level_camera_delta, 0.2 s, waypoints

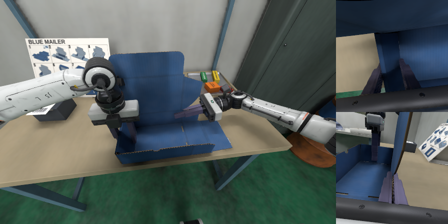R 38 359 361, -97 20 -13, -13 1 99, 3. L -151 383 251, 0 100 0, 99 0 14, 39. Base. Head -7 44. Camera 416, 0 69 72, 100 0 0

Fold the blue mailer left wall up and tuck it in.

R501500501500501500497 L494500499500500500490 B500500500
